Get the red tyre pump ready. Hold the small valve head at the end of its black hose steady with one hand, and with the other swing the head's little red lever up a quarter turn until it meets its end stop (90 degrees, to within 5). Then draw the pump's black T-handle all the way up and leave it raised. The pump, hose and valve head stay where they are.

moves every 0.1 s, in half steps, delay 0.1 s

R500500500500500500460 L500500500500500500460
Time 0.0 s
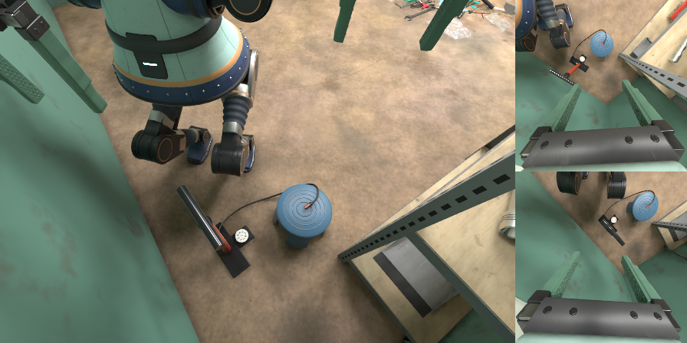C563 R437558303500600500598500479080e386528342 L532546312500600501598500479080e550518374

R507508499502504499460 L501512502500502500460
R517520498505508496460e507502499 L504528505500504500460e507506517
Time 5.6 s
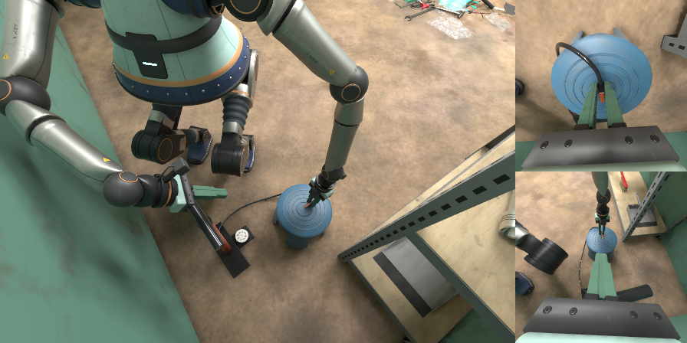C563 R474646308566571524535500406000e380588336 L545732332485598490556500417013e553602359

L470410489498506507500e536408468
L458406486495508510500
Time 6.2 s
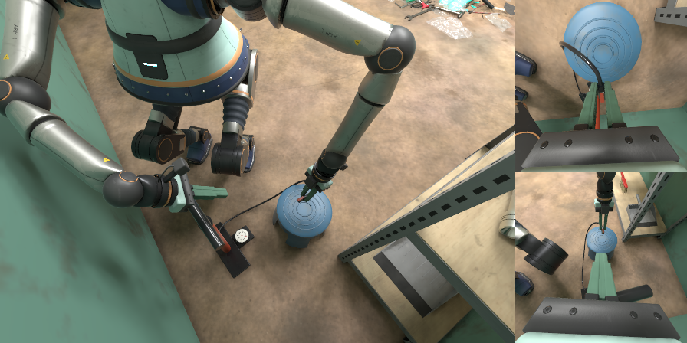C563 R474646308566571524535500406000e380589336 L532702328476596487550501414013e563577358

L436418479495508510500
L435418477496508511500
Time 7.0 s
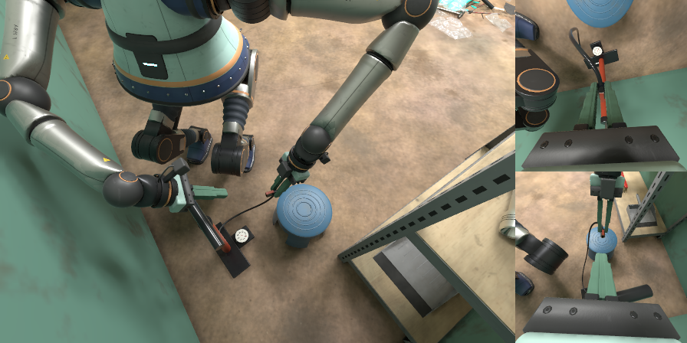C563 R474646308566571524535500406000e380589336 L503668318461590483540500408013e566567366

L435432477495506510500
L443444481495506507500
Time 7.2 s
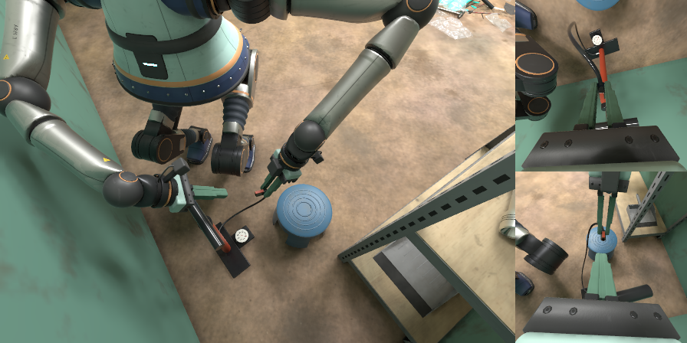C563 R474646308566571524535500406000e380589336 L496660315457589483538501407013e566567365

L457460484497504505500
L472472490498502504500
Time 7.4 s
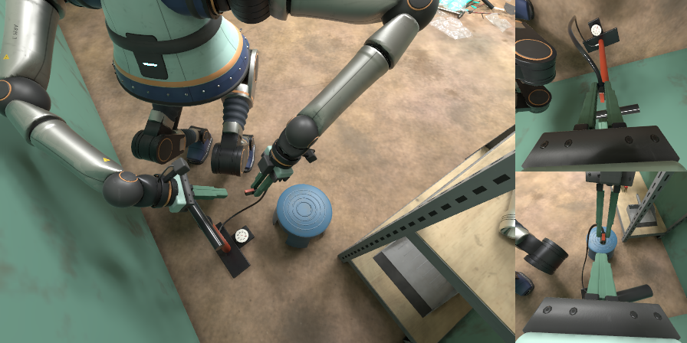C563 R474646308566571524535500406000e380589336 L490654314455587483535500406013e566568363

L486486496500502503500
hold
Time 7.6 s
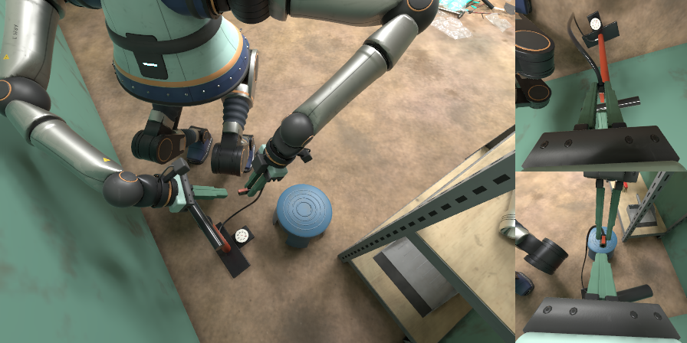C563 R474646308566571524535500406000e380589336 L488652313454587483535500406013e565568363

hold
hold
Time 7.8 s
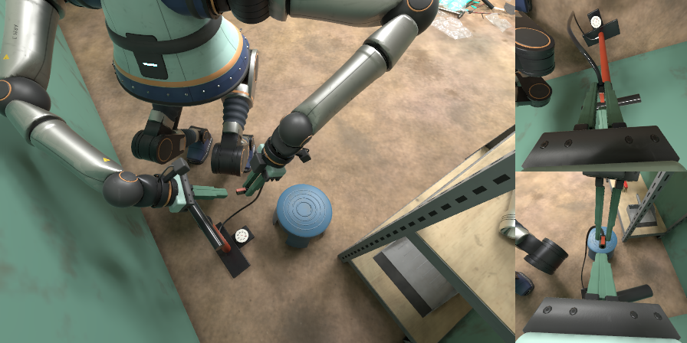C563 R474646308566571524535500406000e380589336 L487652313453587483534500406013e565568363

hold
hold
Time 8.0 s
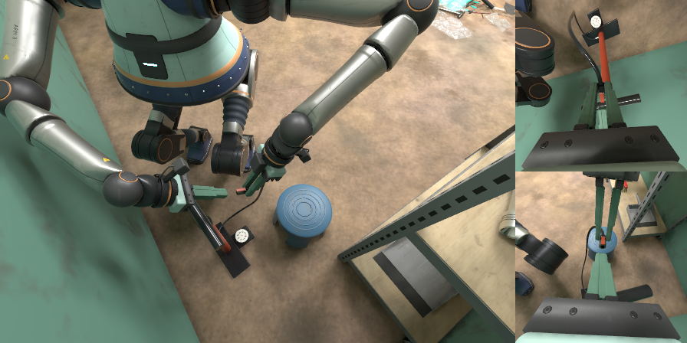C563 R474646308566571524535500406000e380589336 L487652313453587483534500406013e565568363

R515512505500500497500
R529524509502500496500
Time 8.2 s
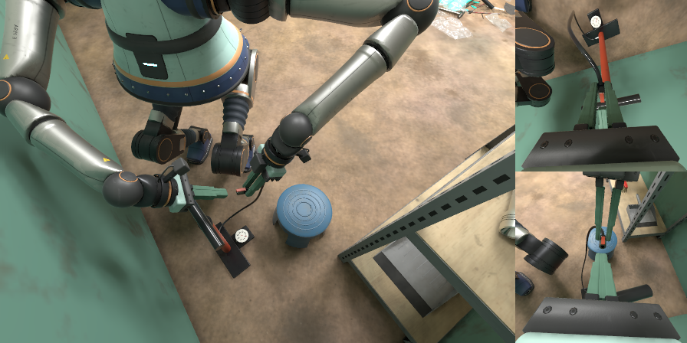C563 R475647308567570524535500406000e380589336 L487652313453587483535500406013e565568363

R529522512
R521510508
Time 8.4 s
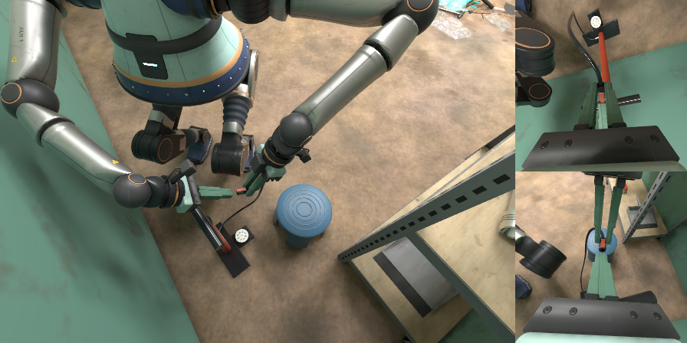C563 R478649309567569525535500406000e384591337 L487652313453587483535500406013e565568363

R512500505
R507496502
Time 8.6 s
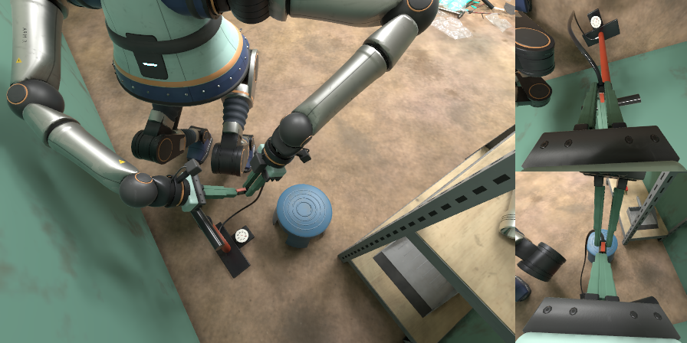C563 R480650310567569525535500406000e385591337 L487652313453587483535500406013e565568363

R504490502
R505486503
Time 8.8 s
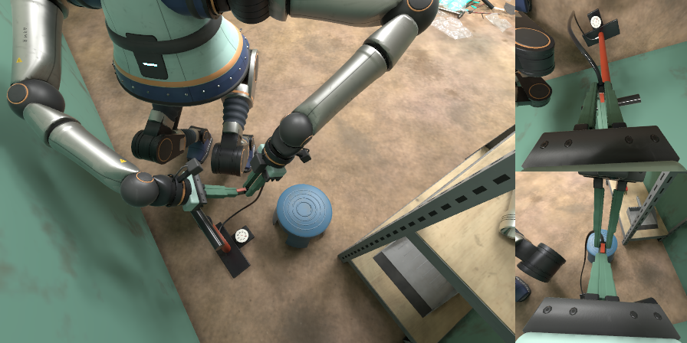C563 R480649310567570525535500406000e385591337 L487652313453587483535500406013e566568363

R508484503
R511484504
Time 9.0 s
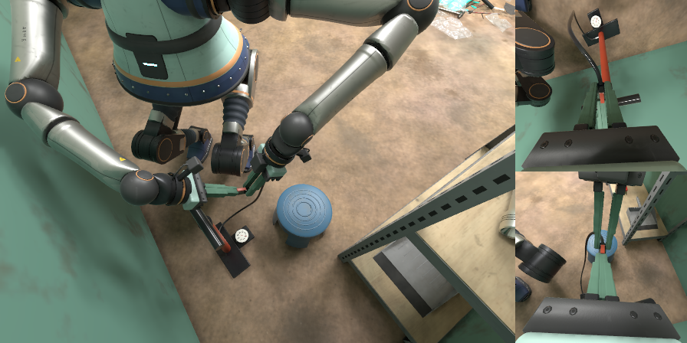C563 R481648310567570525535500406000e385590337 L488651313453587483535500406013e566568363

R515484505
R517486507
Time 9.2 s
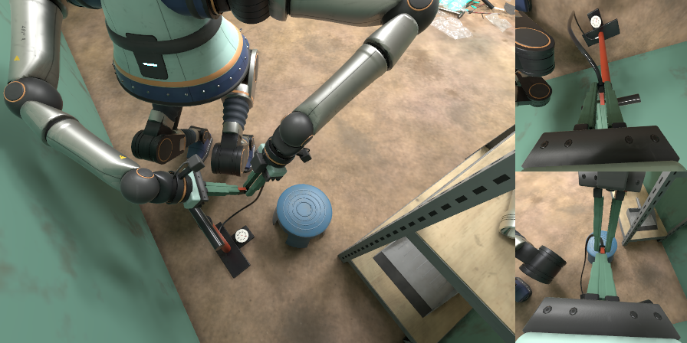C563 R482646310567570525535500406000e385589337 L488651313453587483535500406013e566568363

R521490508
R521494508
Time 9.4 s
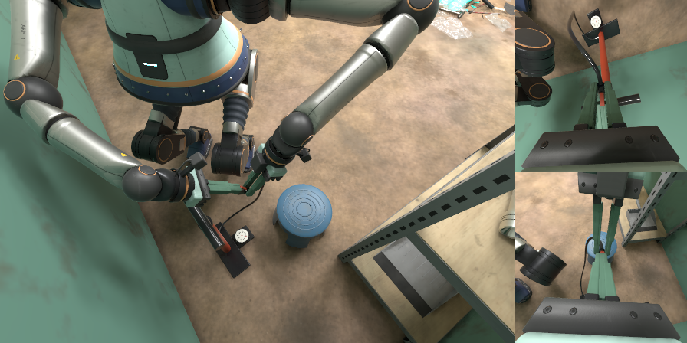C563 R484645311567570525535500406000e386589336 L488652313453587483535500406013e566568363

R518498508
R517502507
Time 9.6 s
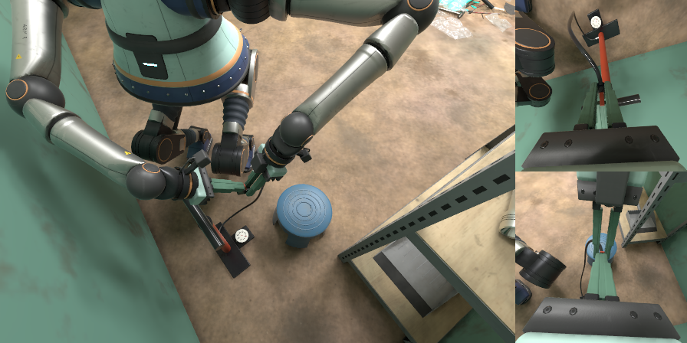C563 R485645311567570525535500406000e388589336 L488652313453587483535500406013e566568363

R514504507
R510504505
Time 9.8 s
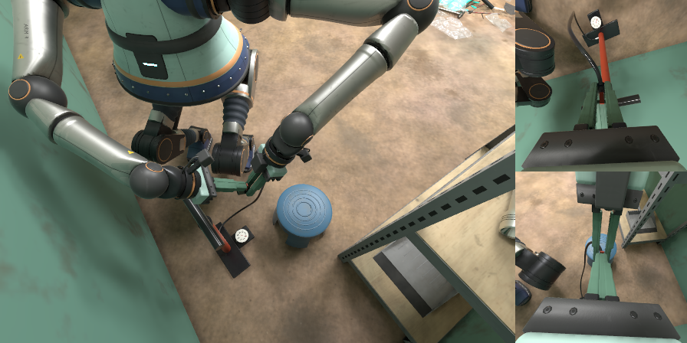C563 R487645312567570525535500406000e389589337 L488652313453587483535500406013e566568363

hold
hold
